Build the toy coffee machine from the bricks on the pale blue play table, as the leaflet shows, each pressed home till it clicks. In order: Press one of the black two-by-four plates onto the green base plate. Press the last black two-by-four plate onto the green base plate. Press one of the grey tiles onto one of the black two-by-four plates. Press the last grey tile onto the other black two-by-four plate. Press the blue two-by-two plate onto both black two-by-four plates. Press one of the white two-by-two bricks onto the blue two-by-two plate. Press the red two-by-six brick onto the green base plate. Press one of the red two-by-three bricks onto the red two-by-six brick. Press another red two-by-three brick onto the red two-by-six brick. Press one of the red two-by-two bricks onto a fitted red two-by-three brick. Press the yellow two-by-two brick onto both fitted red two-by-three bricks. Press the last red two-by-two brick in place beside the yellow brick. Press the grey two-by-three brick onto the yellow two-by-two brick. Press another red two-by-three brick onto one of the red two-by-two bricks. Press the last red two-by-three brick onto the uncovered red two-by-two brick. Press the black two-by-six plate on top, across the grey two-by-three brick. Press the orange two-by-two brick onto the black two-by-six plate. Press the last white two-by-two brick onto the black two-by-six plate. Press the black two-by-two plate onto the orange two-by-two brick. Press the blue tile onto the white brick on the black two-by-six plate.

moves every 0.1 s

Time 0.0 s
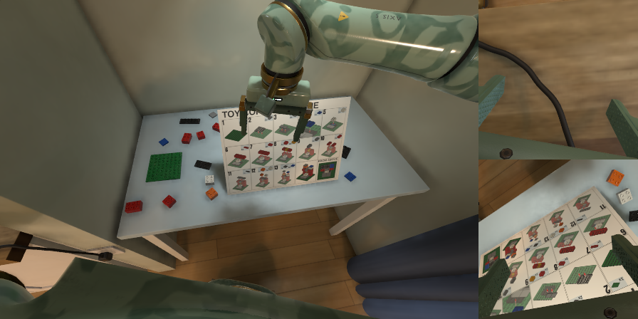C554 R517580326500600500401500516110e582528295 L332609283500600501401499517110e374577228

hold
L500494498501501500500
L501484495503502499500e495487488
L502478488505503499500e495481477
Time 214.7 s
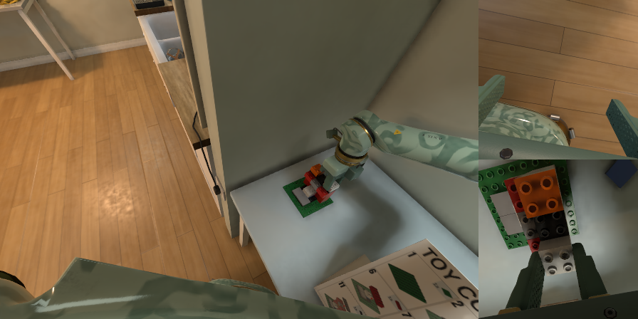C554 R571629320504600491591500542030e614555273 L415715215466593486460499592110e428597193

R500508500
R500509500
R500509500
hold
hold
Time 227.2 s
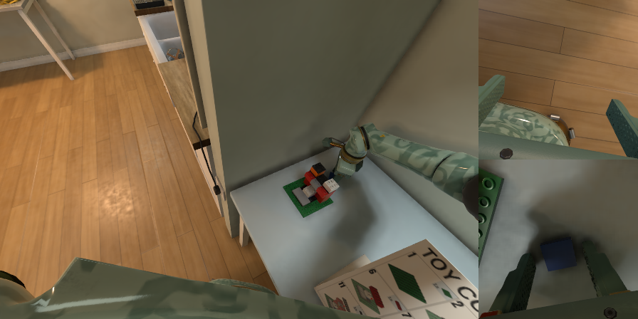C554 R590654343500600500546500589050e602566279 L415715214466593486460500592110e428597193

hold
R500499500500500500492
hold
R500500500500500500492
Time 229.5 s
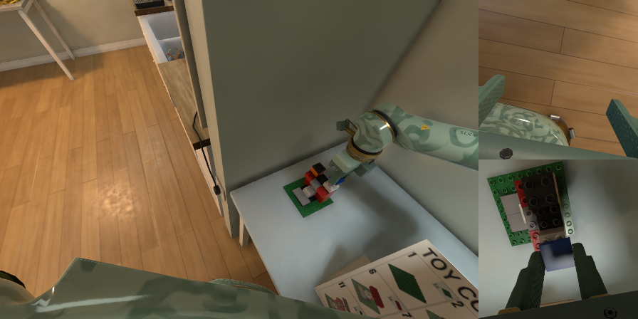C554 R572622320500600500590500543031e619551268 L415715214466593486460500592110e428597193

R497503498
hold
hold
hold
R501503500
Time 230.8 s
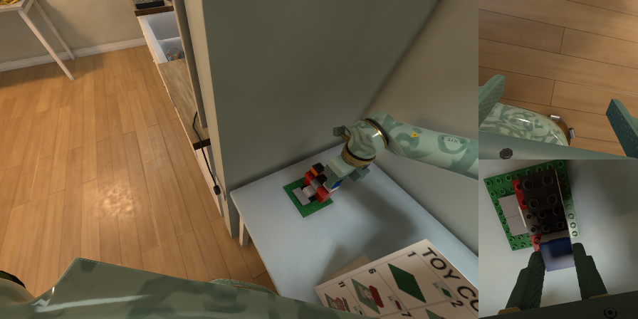C554 R571626320500600500591500542031e619553269 L415715215466593486460499592110e428597193

R500508500
R500509499
R500509499
R500510499
hold
R500510499500500500500
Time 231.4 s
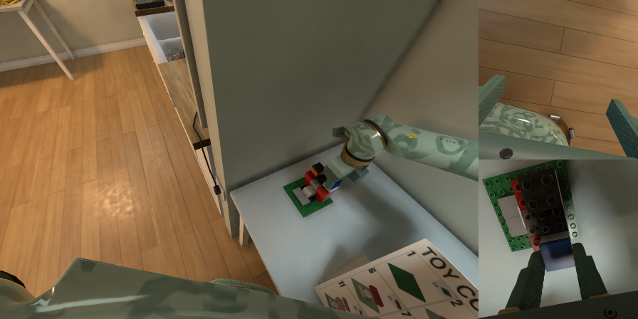C554 R571627321500600500591500542031e618554269 L415715215467593486460499592110e428597194

hold
R500509499
R500505499
R500500499
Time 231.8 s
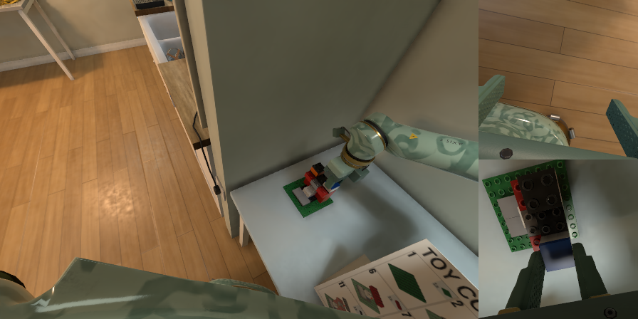C554 R571627320500600500591500542031e618553268 L415715214466593486460500592110e428597193

hold
R500499500500500500510
R500499500500500500508
R500499500
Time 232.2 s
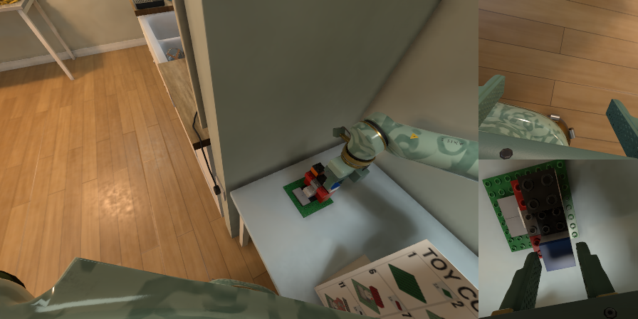C554 R571627320500600500591500542039e619553268 L415715214466593486460500592110e428597193

R500495500
R499488499500500500540
R496476499500500500540
R491466500500500500540
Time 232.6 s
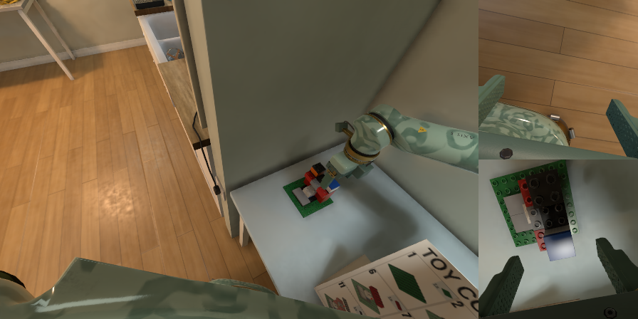C554 R570620320500600500591500542090e619551268 L414715214466593486460500592110e428597193

R483458499
R474454497
R467453496
R465456496
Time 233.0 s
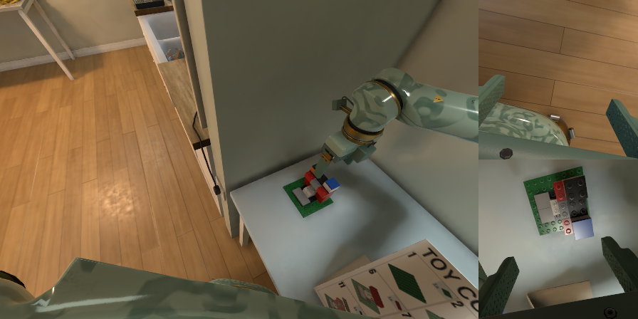C554 R559601319500600501591499542090e617542273 L415715214466593486460500592110e428597193

R467463497
R470471497
R477485498
R483497498
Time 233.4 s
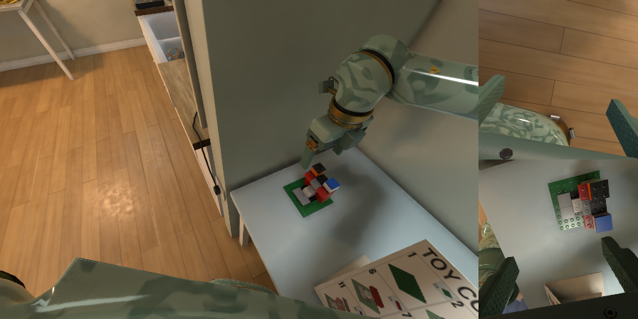C554 R548591318501600500591499542090e610537280 L415715214466593486460500592110e428597193

R491502499
hold
hold
hold
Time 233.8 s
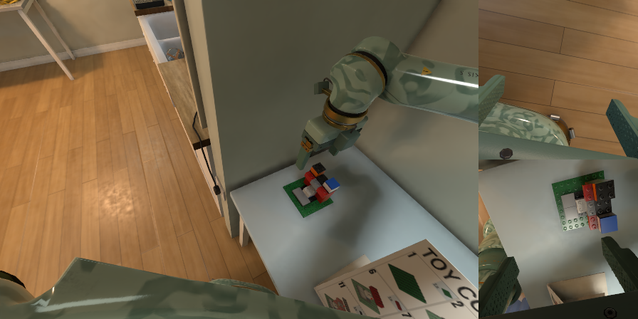C554 R546591317500600500591500542090e609537281 L415715214466593486460500592110e428597193

hold
hold
hold
hold
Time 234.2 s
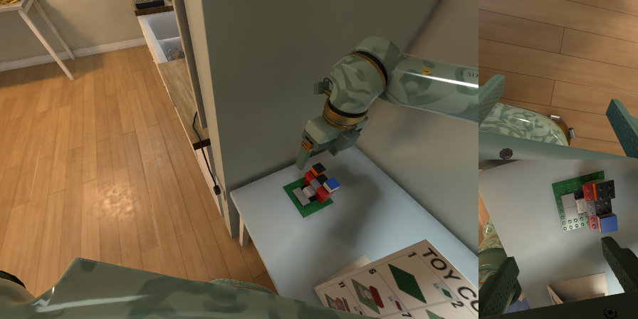C554 R546591317500600500591500542090e609537281 L415715214466593486460500592110e428597193

hold
hold
hold
hold
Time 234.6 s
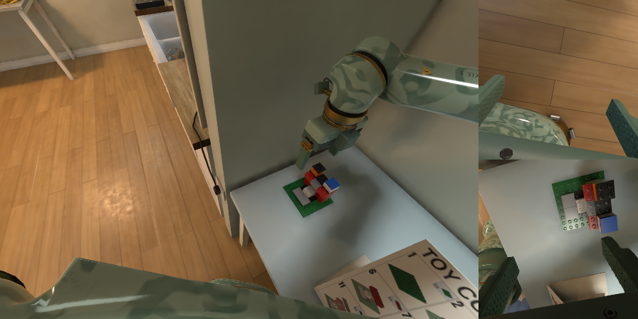C554 R546591317500600500591500542090e609537281 L415715214466593486460500592110e428597193

done
